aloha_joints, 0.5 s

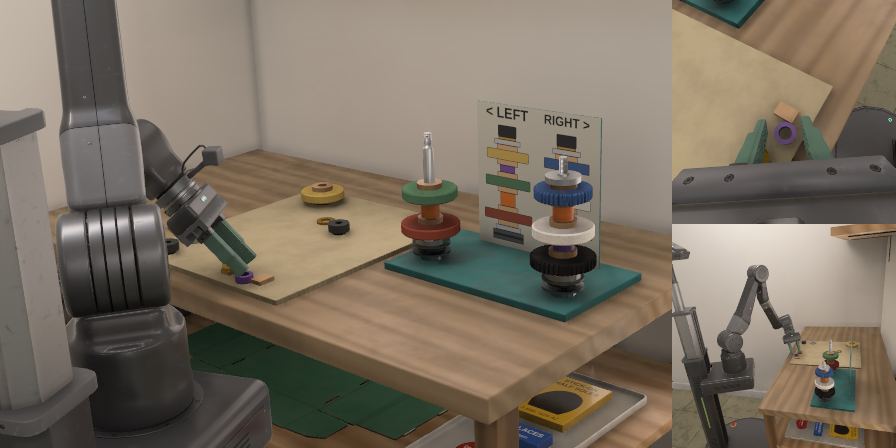R joints -34 43 113 -49 53 -28, 451 51 42, 15 -62 -77, -97 -23 -1, 39. Torso joints 471. Base. Camera -926 -705 617, 87 38 -32, 38 -92 -6
[-0.595, 0.742, 1.975, -0.859, 0.919, -0.493, 0.36, 0.471, 0.000, 0.000, 0.000]

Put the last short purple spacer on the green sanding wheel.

[-0.592, 0.780, 1.976, -0.877, 0.894, -0.466, 0.16, 0.471, 0.000, 0.000, 0.000]
